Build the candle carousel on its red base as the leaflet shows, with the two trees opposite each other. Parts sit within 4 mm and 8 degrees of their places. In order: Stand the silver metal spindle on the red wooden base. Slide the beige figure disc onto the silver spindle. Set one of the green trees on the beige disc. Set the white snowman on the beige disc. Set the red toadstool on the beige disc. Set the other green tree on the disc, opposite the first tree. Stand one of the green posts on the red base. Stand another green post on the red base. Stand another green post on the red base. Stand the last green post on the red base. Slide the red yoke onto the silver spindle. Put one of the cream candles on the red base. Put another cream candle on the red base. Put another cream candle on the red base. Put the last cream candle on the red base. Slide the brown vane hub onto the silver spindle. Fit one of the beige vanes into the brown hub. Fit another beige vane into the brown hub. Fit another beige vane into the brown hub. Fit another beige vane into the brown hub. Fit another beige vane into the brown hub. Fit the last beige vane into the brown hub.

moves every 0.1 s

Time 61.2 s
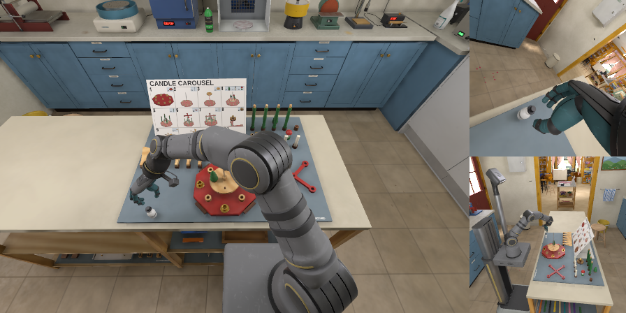C552 R429648325499600499409499458033t513517604i520562605m505563605e509567301 E500552

R485524491
R494513496501504500500
hold
hold
hold
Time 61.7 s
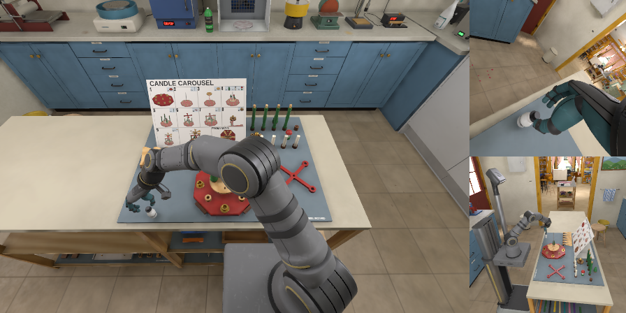C552 R423656321500600500406500465033t513517604i520562605m505563605e506569301 E500552

hold
R501511501
R501522502t500502500i500498500m500497500
R502531502t500505500i500495500m500495500
R502530502m500495500
R502522501t500504500i500495500m500495500
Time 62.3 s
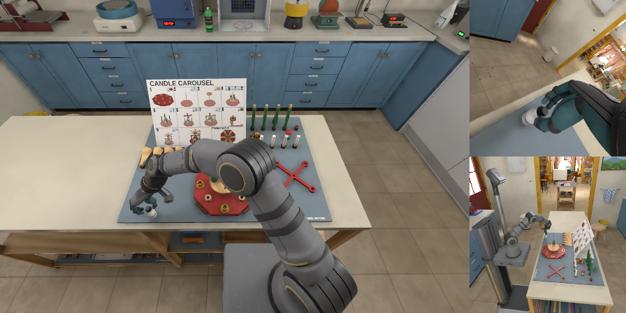C552 R423664322500600500406500465026t513520604i520559605m505559605e505573303 E500552

Rt500503500i500495500m500495500
Rt500503500i500495500m500495500
Rt500503500i500495500m500495500
Rt500504500i500495500m500495500
Ri500495500m500495500
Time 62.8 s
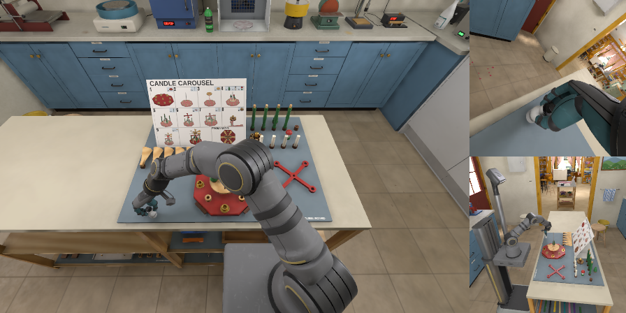C552 R423667322500600500406500465015t513524604i520552605m505552606e504575304 E500552

R501497500t500501500i500499500m500499500
R501489500t500505498i499499499m500498498
R503479501500501500500t501510497i499498498m500496497
R514470505500503500500t501510497i499496498
R528466510500505499500i499495499m500495498e520471487
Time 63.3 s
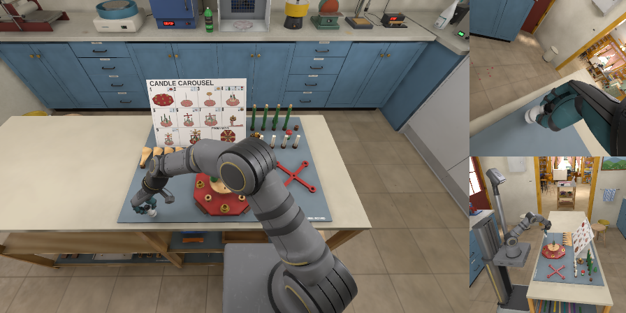C552 R424663322500600500406500465013t513526604i520551605m505551605e506572303 E500552

R545467516500507499500m500494498
R558471520500508498500
R567476522500509498500
R572480522500509498500
R573480521500510498500
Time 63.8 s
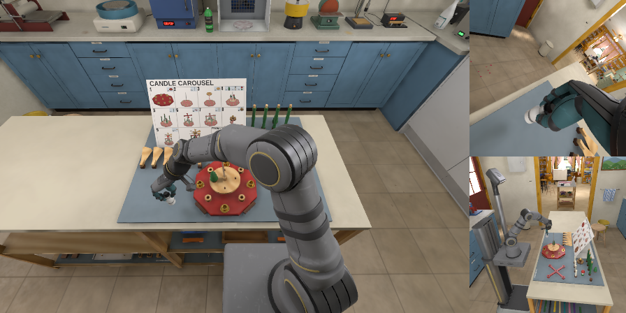C552 R445651329501600501403502476012t513526604i520550605m505551605e519559298 E500552

R574480519501510499500
R574480519501510499500
R574481519501509499500
R573487520500509499500
R569495520499509499500
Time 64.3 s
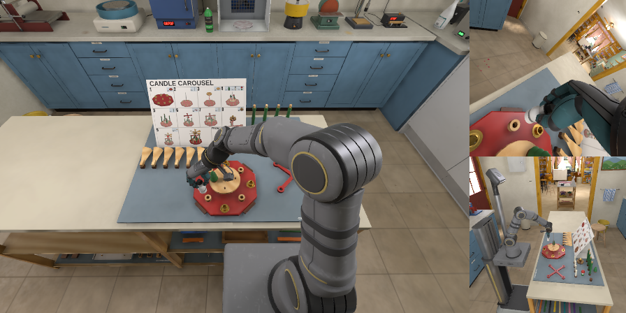C552 R473644337502600502401503489012t513526604i520550605m505551605e532551289 E500552

R558506518498508499500
R543514514498506499500
R525514509498504499500
hold
R505503502
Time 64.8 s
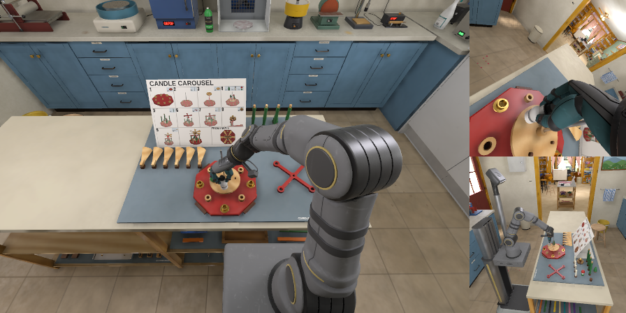C552 R488647341503600500400503496012t513526604i520550605m505551605e536551289 E500552

hold
hold
hold
R502502500504500504500
R503504499507500508500
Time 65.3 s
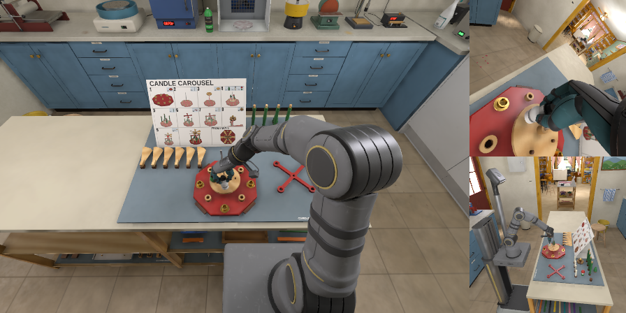C552 R489648342502600501400502497012t513526604i520550605m505551605e536551289 E500552

R503507499508500508500
R503509499
R501510500503500503500
R500511500
hold
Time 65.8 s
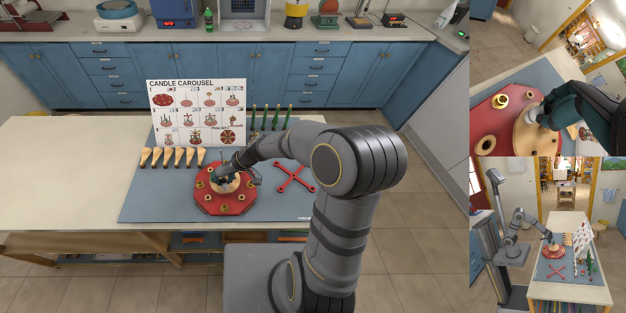C552 R490651342496600507400496497012t513526604i520550605m505551605e538551290 E500552

hold
R500501500
hold
hold
hold
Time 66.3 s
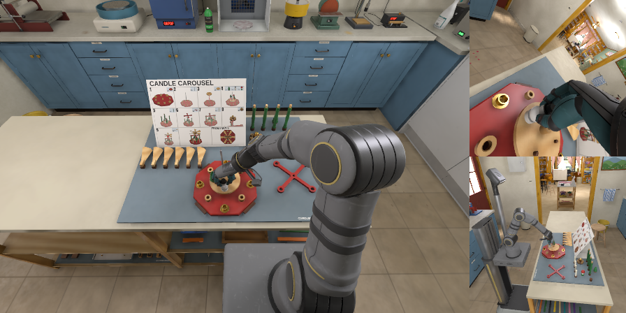C552 R489652341495600507400496497012t513526604i520550605m505550605e538551291 E500552

Rt500506498i500497499m500496498
Rt500502500i500499500m500499500
Rt500499500i500501500m500501500
Rt500499500i500502500m500502500
Rt500498500i500502500m500502500
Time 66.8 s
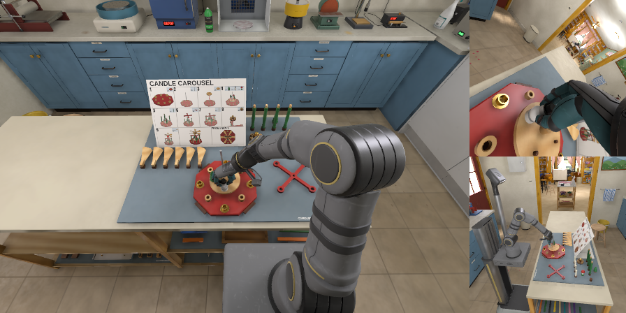C552 R489652341495600507400496497015t513524604i520552605m506552605e538551291 E500552

Rt500498500i500503500m500503500
Rt500494500i500508500m500507500
Rt500494500m500507500
Rt500496500
hold
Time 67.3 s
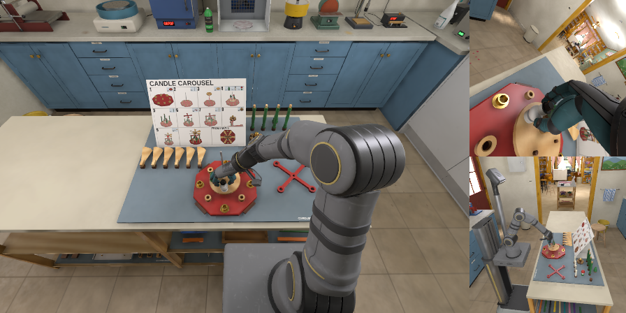C552 R489652342495600507400496497028t513518604i520560605m506559605e538551291 E500552

hold
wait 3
R501487500
R501474500
R501461500
R502456500500501500500t500498501i500502500m500503500
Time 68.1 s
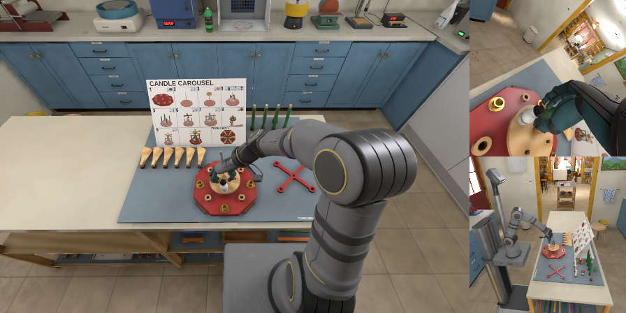C552 R489645341495600507400496497029t513518604i520560605m506560605e538549286 E500552

R508459500500504500500
R517464500500508500500t500498500i500503500m500503500
R535474505499514500500t500498500m500502500
R551483513499519500500
R560494526498523500500t500498500i500502500m500502500
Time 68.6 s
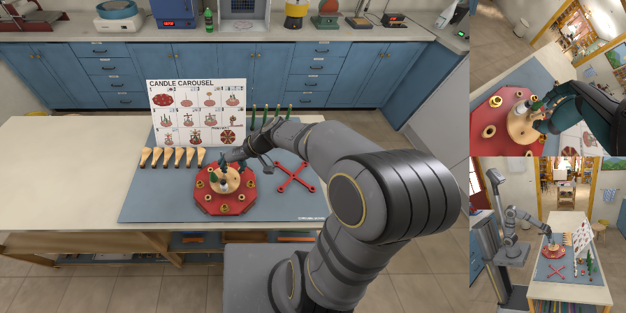C552 R500633344496600508401496512036t513515605i520563605m506564606e538546275 E500552

R561502538498525500500t500498500
R556508549497526499500
R551512557497526499500i500501500m500501500
R547514562497526499500t500499500
R544516564497526500500t500499500i500501500m500501500
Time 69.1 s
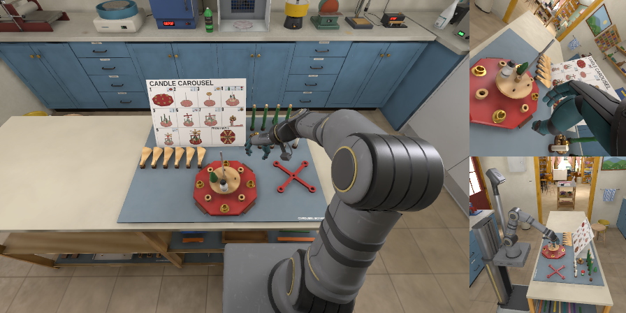C552 R521636363499600504411497545039t512513605i520565605m506565606e543549284 E500552

R543515565497526500500i500501500
R543515565498526500500t500498500i500502500m500502500
R543514564498527500500e506526541
R544513563499527501500e504528539
R545513561499527501500
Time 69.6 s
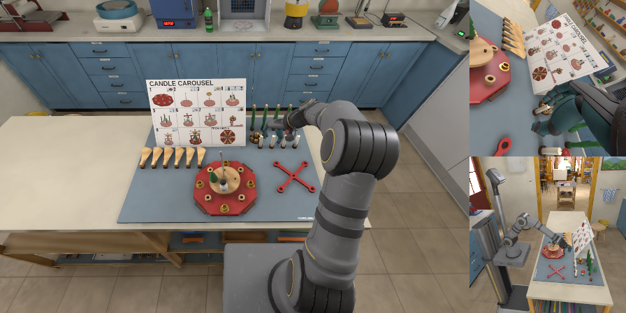C552 R536641385499600500429499571042t512512605i520567605m506567606e546558300 E500552

R547514560500527501500
R547517559500527500500
R547520558501527500500
R546526557501526499500
R544530554501525499500
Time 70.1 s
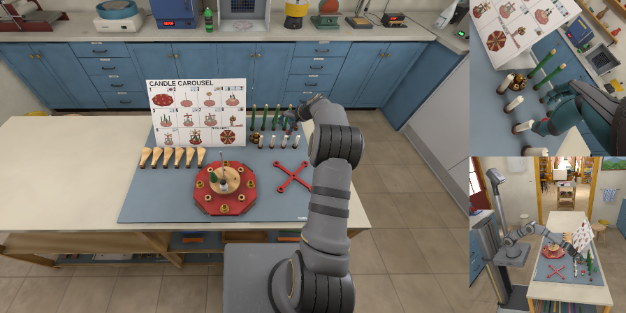C552 R554648408498600499459500591043t512512605i520567605m506567606e549573315 E500552

R536533545500522498500
R526531534500519498500
R514523520501513499500
hold
hold
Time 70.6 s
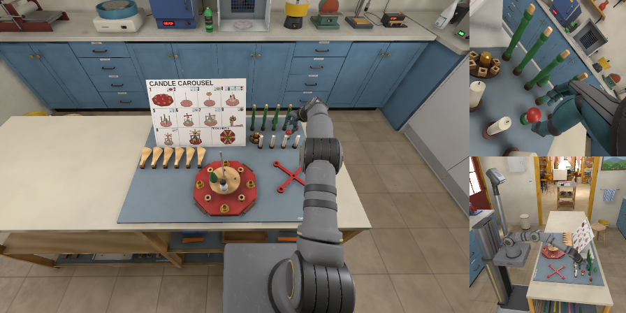C552 R564659420500600500482500598043t512512605i520567605m506567606e550591323 E500552

hold
hold
hold
R500508501
R500517501
R500524501
